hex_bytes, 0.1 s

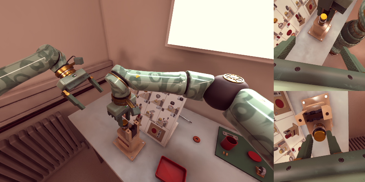R -55 369 283, 0 100 0, -64 0 -77, 34. L -195 282 339, 62 76 -21, -32 0 -95, 110. Base. Camera 543, 0 59 81, 100 0 0

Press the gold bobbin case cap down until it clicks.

7F97F87F4800800800B1C800800800800800800000800800800
